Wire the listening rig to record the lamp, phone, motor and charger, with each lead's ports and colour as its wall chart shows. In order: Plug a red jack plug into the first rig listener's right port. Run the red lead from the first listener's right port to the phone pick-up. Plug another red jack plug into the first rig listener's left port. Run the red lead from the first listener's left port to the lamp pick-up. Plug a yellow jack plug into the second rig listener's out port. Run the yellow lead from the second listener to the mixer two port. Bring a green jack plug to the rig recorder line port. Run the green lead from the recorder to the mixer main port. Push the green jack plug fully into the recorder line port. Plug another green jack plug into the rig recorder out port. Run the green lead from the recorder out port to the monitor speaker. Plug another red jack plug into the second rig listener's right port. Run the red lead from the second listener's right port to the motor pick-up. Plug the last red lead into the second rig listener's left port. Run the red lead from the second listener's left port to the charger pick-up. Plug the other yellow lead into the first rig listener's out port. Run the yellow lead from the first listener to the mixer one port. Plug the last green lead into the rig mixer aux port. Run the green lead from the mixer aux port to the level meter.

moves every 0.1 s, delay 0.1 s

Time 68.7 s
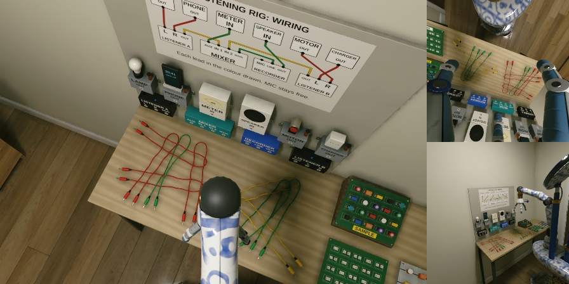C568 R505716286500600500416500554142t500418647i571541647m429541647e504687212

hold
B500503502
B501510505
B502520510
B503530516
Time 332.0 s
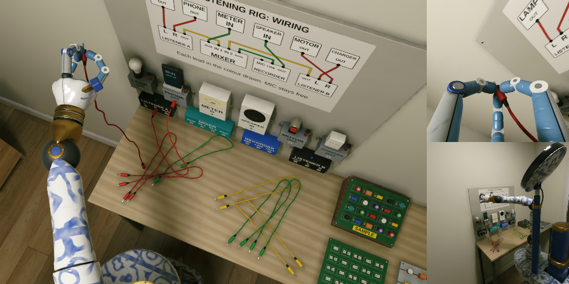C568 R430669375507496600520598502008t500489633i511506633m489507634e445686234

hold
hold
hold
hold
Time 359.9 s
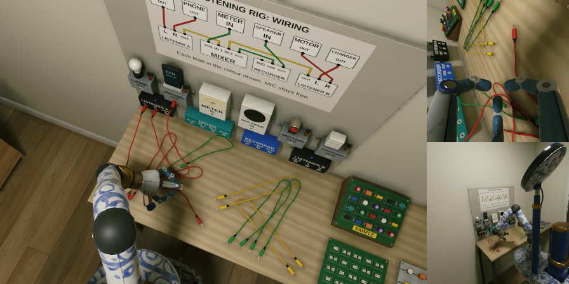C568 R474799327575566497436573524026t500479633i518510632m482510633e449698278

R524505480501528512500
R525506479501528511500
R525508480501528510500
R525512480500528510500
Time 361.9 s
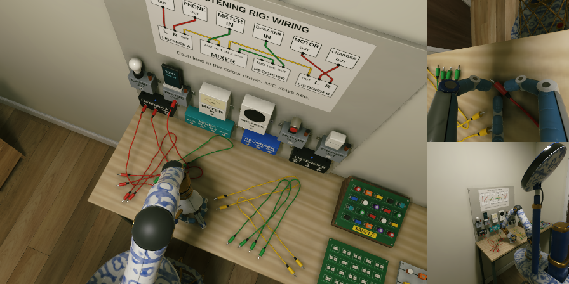C568 R492818303530583453455556570026t500479633i518510632m482510633e469703280

hold
Rt500504500i498499500m503499500
R500503500t500506500i496498500m505498500
R500506500i496498500
Rt500505500i496498500m505497500
Rt500504500i496498500m504497500
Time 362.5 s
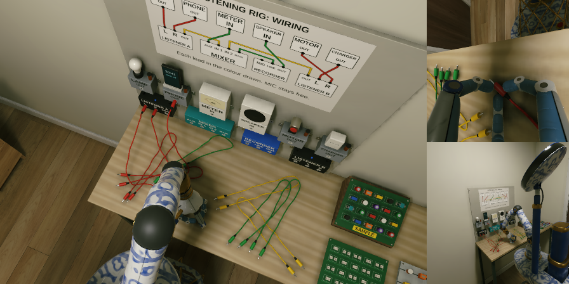C568 R492820303530583453455556570017t500484633i515509632m485509633e469704281

Ri496498501m504498500
Rt500501499i498499499m502499498
Rt500502497i496498496m504498496
Rt500504497i495497496m506497496
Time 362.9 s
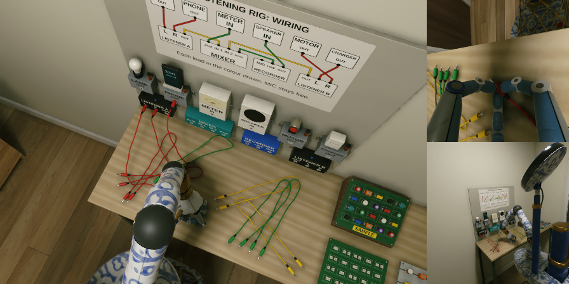C568 R492820303530583453455556570011t500487633i512507633m488507633e469704281

hold
Ri493498496m507497496
R500496500i492497495m508497495
R500490500t500502500i491497494
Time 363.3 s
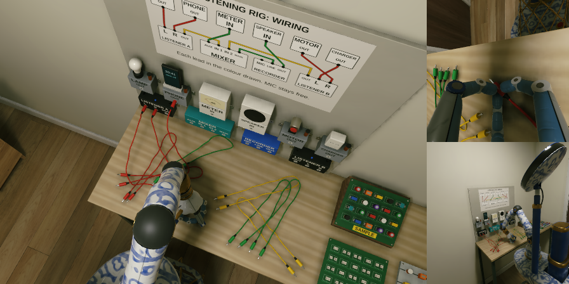C568 R492820303530583453455556570009t500490630i513506632m489506632e469704281

R499485502500498500500t500502500i490497494m509497494
R497482505500496500500t500503500i489496493m510497494
R492479510500493499500i489496492m511496493
R487477517500489498500t500503499i488495491m512496492
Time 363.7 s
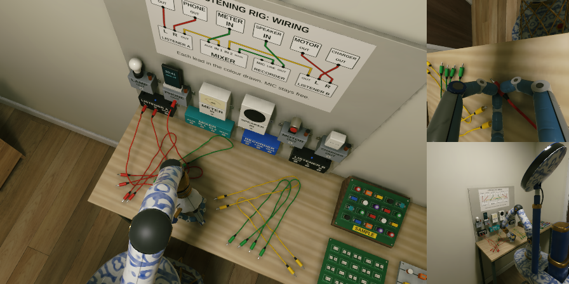C568 R491813304532583455452556568008t500491631i512506633m489505633e466700277

R481476526500483498500t500503498i487495490m513496491
R477475534500478497500t500504498m514495490
R474476538500475496500m513496490
R473478539500472496500t500502499
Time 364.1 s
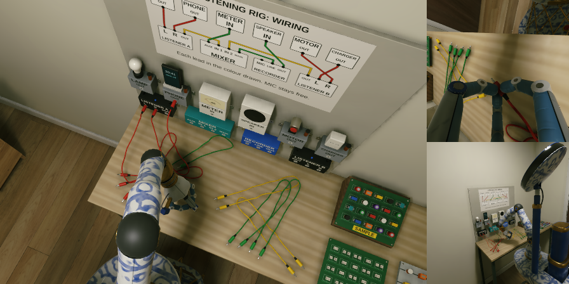C568 R484803315544582464439557555007t500492630i512506633m489505633e461698276

R474480537500470496500t500502500m513497491
R475480536501470496500t500501500
R476481534501471496500t500501501i487496491
R477482533501470496500m513498492
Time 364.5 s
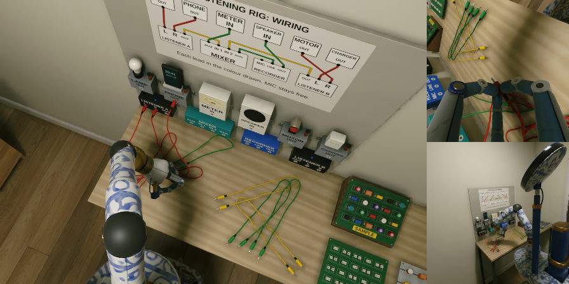C568 R473794333560579488425561525007t500492630i512506633m489505633e454697276

R477482533501469497500t500500501i488496491
R478482532501470497500m512498492
R478482533501470496500t500499501
R477482534501470496500t500498502i489497492m511499493
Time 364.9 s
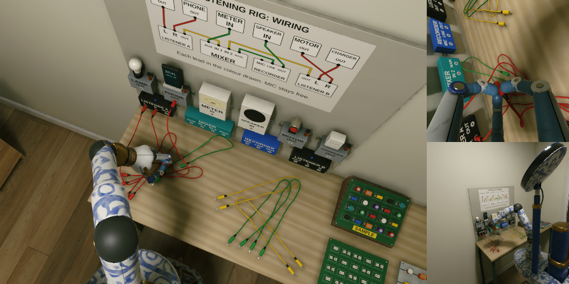C568 R463786348563576517424565490007t500492630i512506633m489505633e450696274

R477481534501470496500
R478480535501470496500
R477479538501470497500
R476478541501470497500e508502502
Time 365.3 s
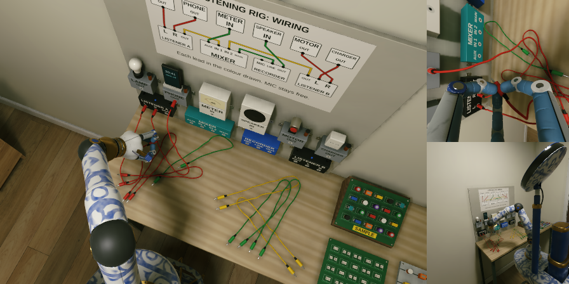C568 R453778365554572543441569458008t500490632i512506633m489505633e450695272

R478479541502474497500
R482480539502478498500
R487482535501482499500
R494484530501487499500
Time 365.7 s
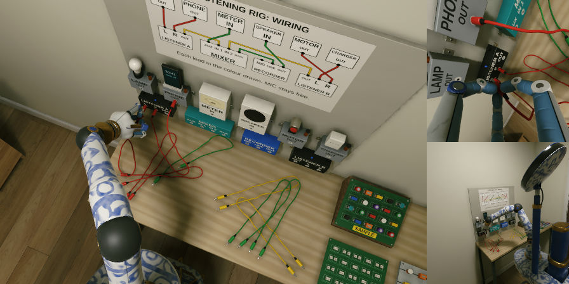C568 R442768383536570562464571440008t500490632i512506633m489505633e452697275

R500488524501493500500
R504490519501496500500
R505494512
hold
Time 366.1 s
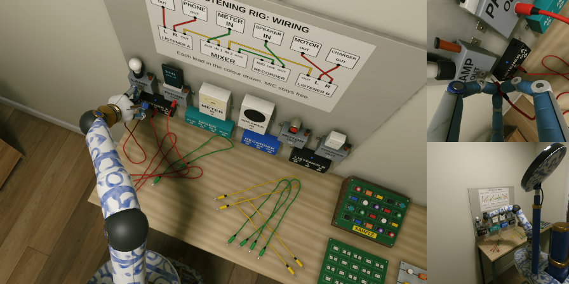C568 R441763394528570566473572435008t500490632i512506633m489505633e455700280

hold
hold
hold
hold
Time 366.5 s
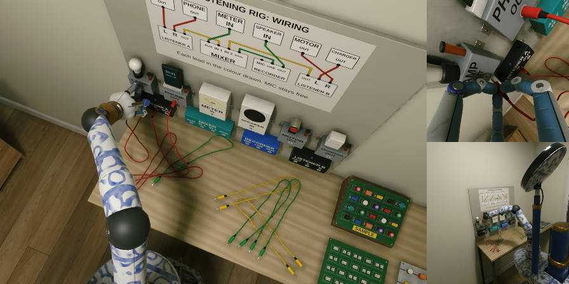C568 R442762396528570566473572436008t500490632i512506633m489506633e455700281

R500499502500498500500
R499499505500496500500
R500500505500495500500
R500500505501495500500
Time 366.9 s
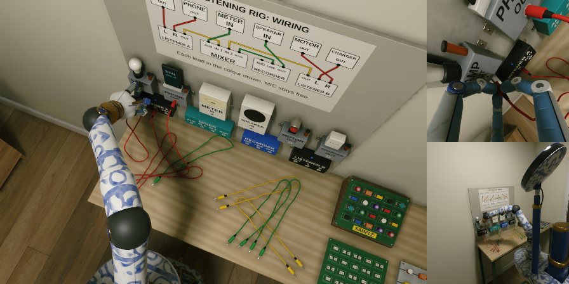C568 R442762397526569567475572435008t500490632i512506633m489506633e456701281

R499499503
R499499501500499500500
R500500500
hold
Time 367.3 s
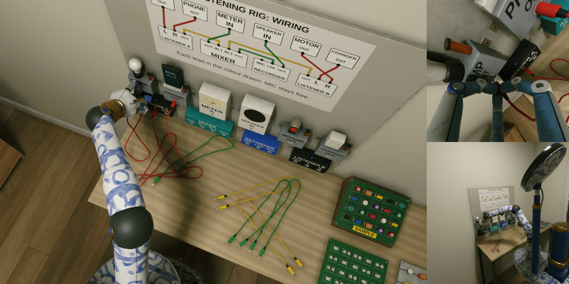C568 R441762398523569569478572434008t500490632i512506633m489506633e457701281

hold
hold
R500500499503502499500
R500501499505504499500
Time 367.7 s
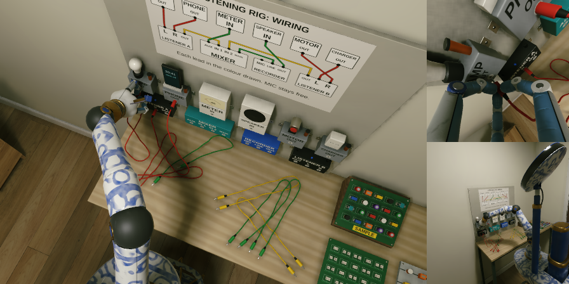C568 R442762398523569569478573435008t500490632i512506633m489506633e457701281

R499501499503503499500
hold
hold
hold
R501499501500501500500
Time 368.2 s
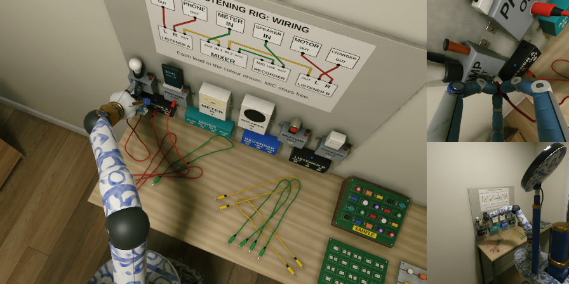C568 R441763398526566571477575438008t500490632i512506633m489506633e455700281

hold
R501499502500501500500
R501499502
R501500503
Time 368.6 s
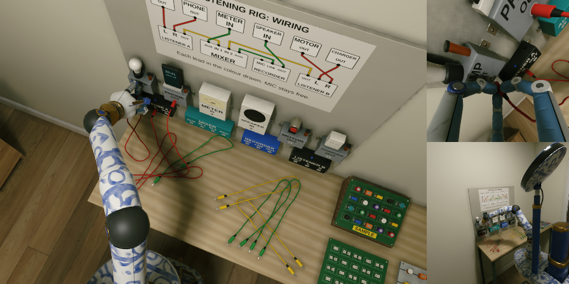C568 R442762398527566570476575439008t500490632i512506633m489506633e455701281

R501499503
R501499502
Rt500504497i492496495m508496494
hold
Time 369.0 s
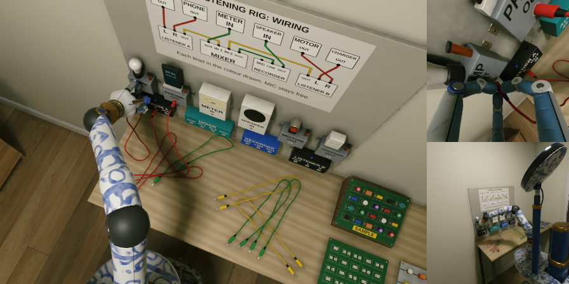C568 R442762399527566570476575439009t500490632i512507632m489506633e455701282

hold
R501501499505500498500i490495493m509496493
R500502498509500497500m510496493
R499501499506500498500i489495492m511496492
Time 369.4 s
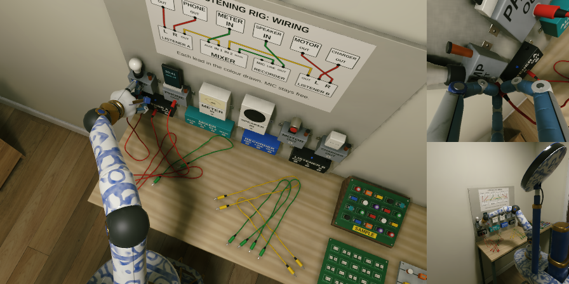C568 R442762399528563572477578441007t500492630i512507633m489505633e454701281

R499500501t500500501i492496495m509498495
R501499502
Ri491496494
R501499501i491497494
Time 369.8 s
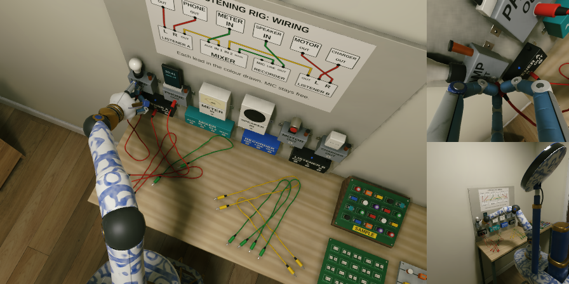C568 R442762400529559575479581445007t500492630i513506633m489505633e453700280

Rt500499501i492498495m508499495
hold
Ri493498496m507499496
R501499500501500500500t500498501i497499500m502500500
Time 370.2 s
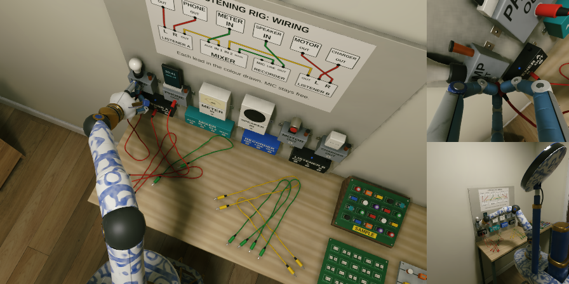C568 R442762400529559575479581445007t500491631i513506633m489505633e453700281

R501498500503498498500i496499500
R501497500506496497500
R501498499509497496500i495499499m503500499
R500500499510499496500i495498498m504500498
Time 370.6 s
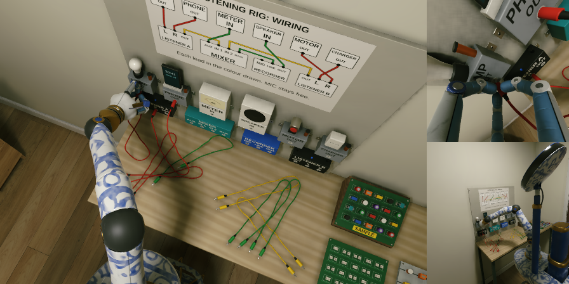C568 R442761400528554579482584449009t500489632i512506634m488506634e453699279

R499501501507499497500i494498497
R500500502m505499497
R501498502
R501498503i493498496m506499496
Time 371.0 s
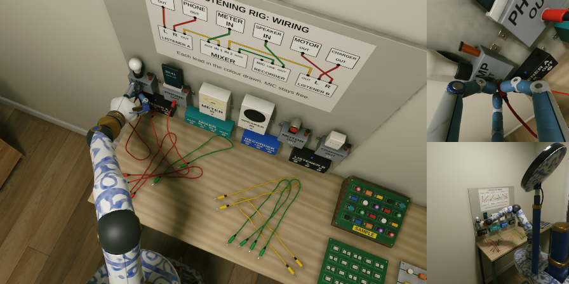C568 R443761400529545584487589457009t500489632i512506634m488506634e451698278

R501500502
R501503502i492497495m507499496
hold
R501500502i491497495m508498496
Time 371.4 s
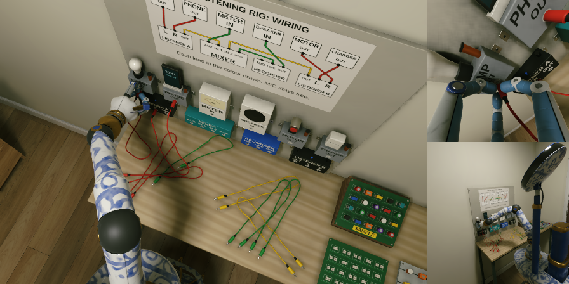C568 R443761401529545584487589457009t500489632i512506634m488506634e451699279

Ri491497494
R500499501m509498495
Ri490497494
Ri490497494m510498495
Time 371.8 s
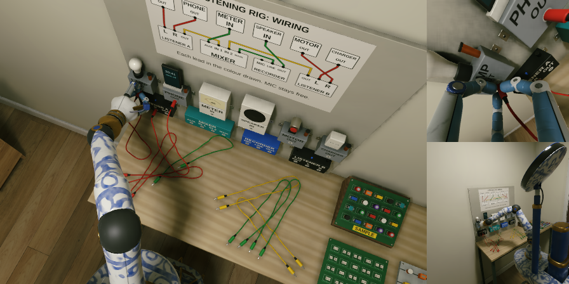C568 R443761401529545584487589457009t500489632i512506634m488506634e451699279

Ri489497493
R501500501500501501500m511498494
R501500501500501502500
R501500502i488497492
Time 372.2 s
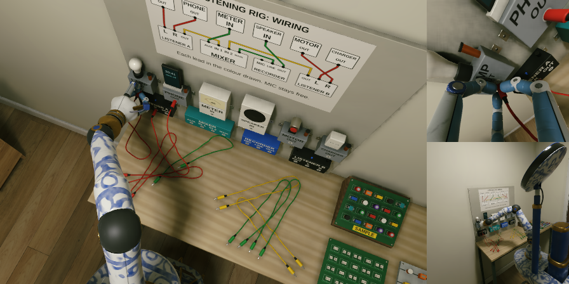C568 R443761401529545584486589457009t500489632i512506634m488506634e451699279

R501501503m512498493
R500501504
R500499504i487497492m513497493
R501497502
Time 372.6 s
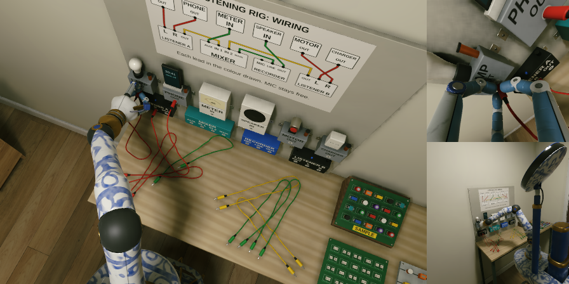C568 R443761401529546584485589457009t500489632i512506633m488506633e451699279

R502496500i486497491m514497492
R503497500
R503499500501500500500
R502500500i485496490m515496491
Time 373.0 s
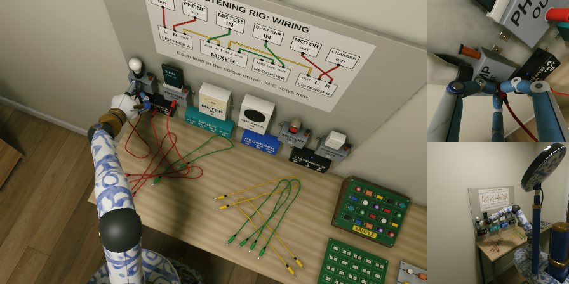C568 R443761402529546584485589457009t500489632i512507634m488507634e452699279

R501500501
Ri484496489m515496490
Rm516496490
Ri484495488
Ri483495488m516496489
Rt500497500i486497488m514497489
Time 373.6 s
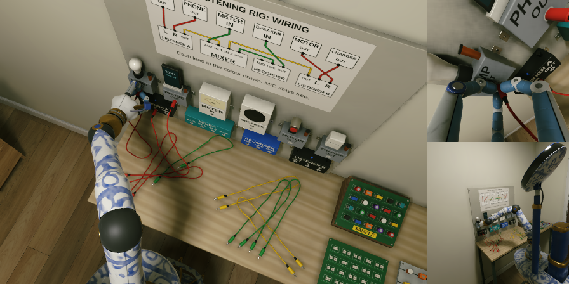C568 R443761402529545584485589458009t500489632i512506634m488506634e452699279

Rt500495500i488498488m512498490
Ri488499488m512499490
Rm511499490
Rt500498500i489499490m510499491
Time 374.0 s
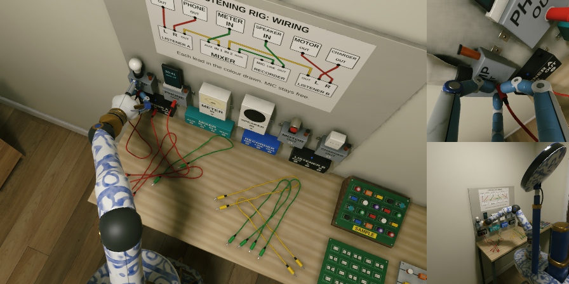C568 R443761402529545584485589458013t500485632i512507632m488507632e452699279

R500499498505499498500t500496501i490500491m509500492
R500500497510497496500i491500492m509500493
R499500496512498495500i492501494
R498500496512499495500t500500501m509499494
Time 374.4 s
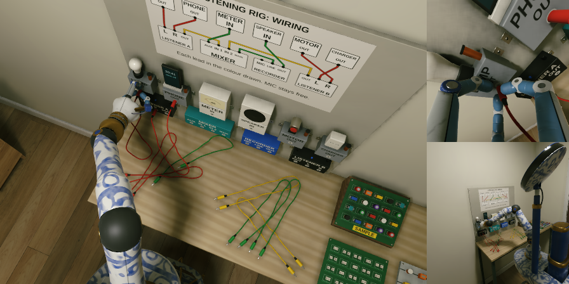C568 R444761402529535589490594466016t500482633i512507629m487509631e452699279

R497500497512500495500t500501500i493501496
R498501497512500496500m508498495
R498503498512503497500i493501497
R498505498511506498500i494501498m507498496
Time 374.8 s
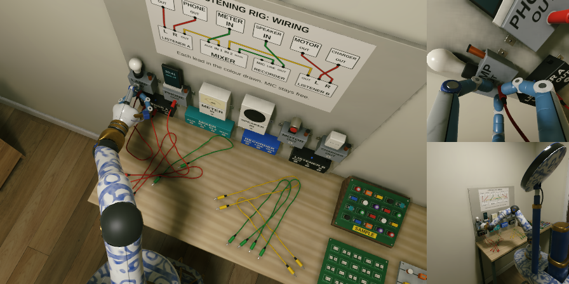C568 R444761401531517593496599483016t500482633i512508629m487509631e451701282

R498506498508506499500
R498505498505504500500i495501499m506498497
hold
Ri496501500m504499498
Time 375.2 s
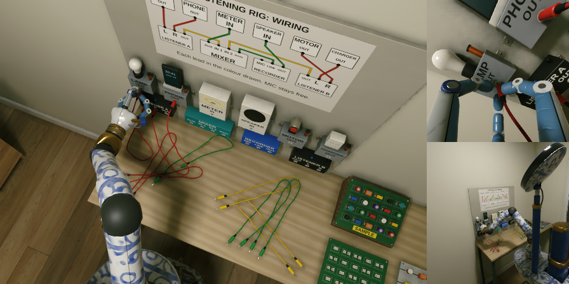C568 R443762401538507592497600494015t500483633i512508630m488508631e450705288

Ri497501499
Ri497501500m503500499
Ri498501500m502500499
R500501500
R500502500t500503500i499500500m500500501
Rt500505500i501500501m499501502
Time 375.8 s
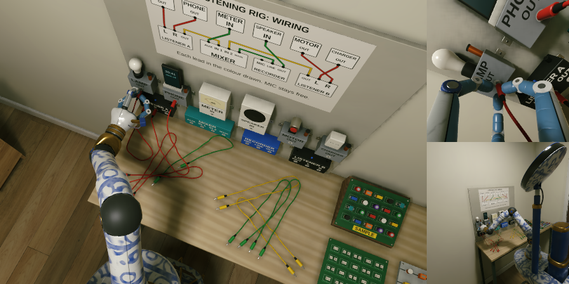C568 R443762400538507592497600494015t500483633i512509632m488507631e449706288

Rt500505500i502499501m498500502
R500499500
Rt500504497i494495496m506496496
Rt500509492i485491489m514491489
